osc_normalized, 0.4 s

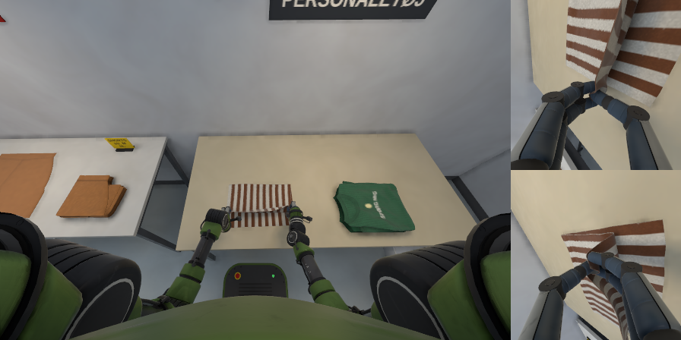R 453 -194 881, 61 0 -79, -78 14 -61, 0, tips 0 -7 143, 12 -2 144, -12 3 146. L 430 150 884, 68 0 -74, -73 -15 -67, 0, tips 0 1 141, 12 -6 145, -12 -2 143. Base. Head 0 57. Camera 101 0 1829, 54 0 -84, 0 -100 0

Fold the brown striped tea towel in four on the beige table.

[0.263, -0.008, 0.167, 0.000, 0.000, 0.000, 1.00, 0.000, 0.000, 0.000, 0.000, 0.000, 0.000, 0.000, 0.000, 0.000, 0.231, -0.016, 0.186, -0.002, -0.043, 0.002, 1.00, 0.000, 0.000, 0.000, 0.000, 0.000, 0.000, 0.000, 0.000, 0.000, 0.000, 0.000, 0.000, 0.000, 0.000]
